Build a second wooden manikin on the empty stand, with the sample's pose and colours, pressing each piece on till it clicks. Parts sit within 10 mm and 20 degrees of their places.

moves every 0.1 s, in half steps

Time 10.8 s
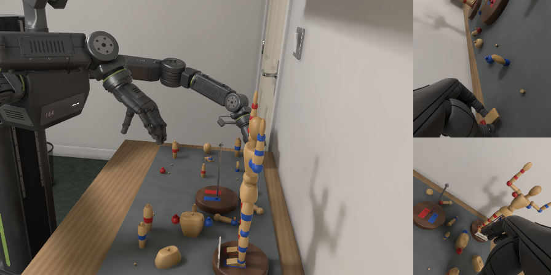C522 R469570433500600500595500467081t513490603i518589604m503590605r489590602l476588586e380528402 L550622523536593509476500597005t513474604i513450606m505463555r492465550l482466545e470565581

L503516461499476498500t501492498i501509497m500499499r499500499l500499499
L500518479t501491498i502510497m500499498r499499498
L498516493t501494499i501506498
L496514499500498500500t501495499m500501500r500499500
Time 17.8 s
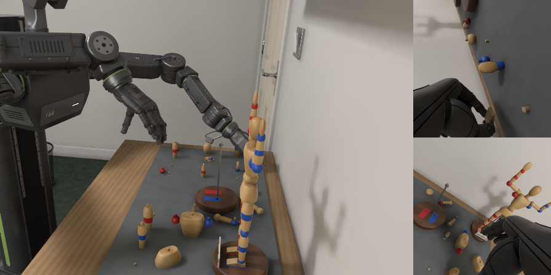C522 R469570433500600500595500467081t513490603i518589604m503590605r489590602l476588586e380528402 L549619516571567523470500595004t513473604i513450605m506463554r492466549l482467544e470561583

L444462407500524500500e506468466
L429478386500526500500e508480450
L421490377500526500500e506484445
L415498377500526500500e504492443
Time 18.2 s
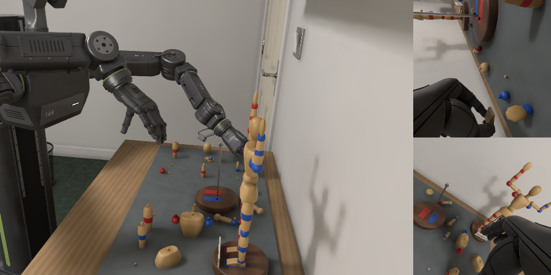C522 R469570433500600500595500467081t513490603i518589604m503590605r489590602l476588586e381528402 L540614500573567513482500598005t513473604i513450605m506462553r492466548l482466543e471557578

L408502379500526500500e505502441
L403504384500526500500e503504440
L397504389498526499500e502504444
L393510394500524500500e498506443
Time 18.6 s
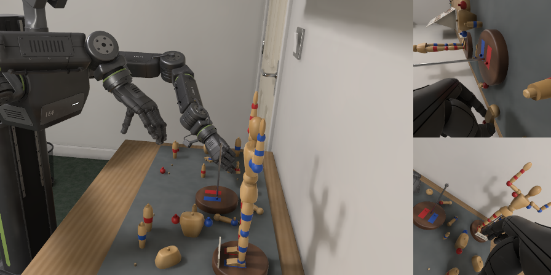C522 R469570433500600500595500468081t513490603i518589604m503590605r489590602l476588586e381528402 L527615483574567505494499600005t513473604i513450605m506462553r492466548l482466543e471558569

L401510398500520500500e497510439
L425514407e495512432
L456514423e494510429
L480512448
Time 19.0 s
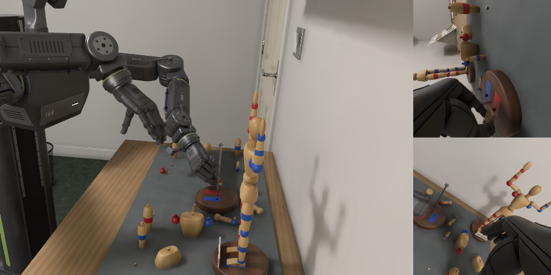C522 R469570433500600500595500467081t513490603i518589604m503590605r489590602l476588586e380528402 L513616465574567497505499600005t513473604i513450605m506462553r492466548l482466543e471560558

L491506472
L495502490498500499500
L498500499
hold
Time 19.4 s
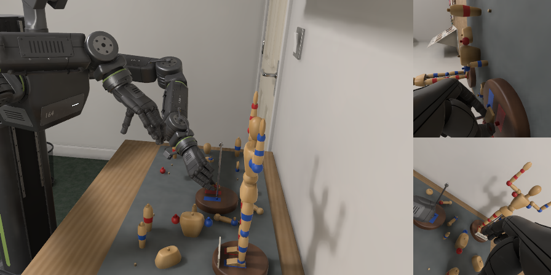C522 R469570433500600500595500467081t513490603i518589604m503590605r489590602l476588586e380528402 L512617461574567497505499600005t513473604i513450605m506462553r492466548l482466543e470560555

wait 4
L501502504
hold
hold
L499500502
